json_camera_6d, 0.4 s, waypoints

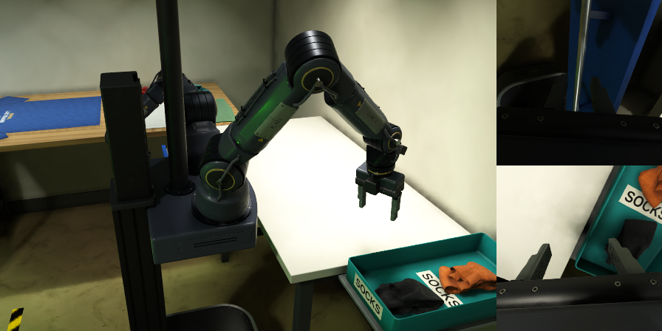R 342 114 1142, 12 83 54, 72 31 -63, 81. L -394 40 1781, 57 70 43, 79 -61 -5, 32. Base. Camera 1568, 1 -90 -44
{"right": {"position": [0.342, 0.114, 1.142], "rotation": [0.686, -0.464, 0.561, 0.718, 0.306, -0.626], "gripper": 0.081}, "left": {"position": [-0.394, 0.040, 1.781], "rotation": [-0.231, -0.366, 0.901, 0.788, -0.614, -0.047], "gripper": 0.032}, "base": [0.000, 0.000, 0.000]}

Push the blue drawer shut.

{"right": {"position": [0.342, 0.114, 1.142], "rotation": [0.686, -0.464, 0.561, 0.718, 0.306, -0.625], "gripper": 0.081}, "left": {"position": [-0.367, 0.074, 1.802], "rotation": [-0.231, -0.366, 0.902, 0.788, -0.614, -0.047], "gripper": 0.032}, "base": [0.000, 0.000, 0.000]}
